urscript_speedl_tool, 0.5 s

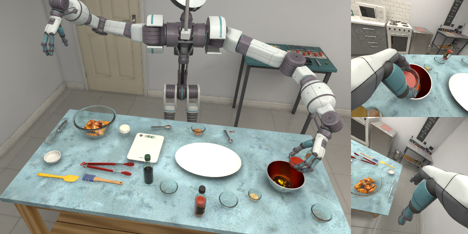R -659 610 1425, 0 100 -1, -32 -1 -95, 119, tips 21 -14 152, 30 130 154, 6 130 155. L 612 916 871, -64 77 4, 5 -1 100, 67, tips 21 -13 153, 30 -99 154, 6 -102 154. Base. Camera 1060, 2 61 79, 100 -3 0

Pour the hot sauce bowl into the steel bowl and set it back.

speedl(in_tool([0.000, 0.000, 0.000, 0.00, 0.00, 0.00]), a=5) # right
rq_move(0) # right
set_thumb([0.000, 0.000, 0.000]) # right
set_index([0.000, 0.000, 0.000]) # right
set_middle([0.000, 0.000, 0.000]) # right
speedl(in_tool([-0.027, -0.044, 0.002, 0.01, -0.61, -0.04]), a=5) # left
rq_move(143) # left
set_thumb([0.000, 0.000, 0.000]) # left
set_index([0.000, 0.000, 0.000]) # left
set_middle([0.000, 0.000, 0.000]) # left
set_base([0.000, 0.000, 0.000])
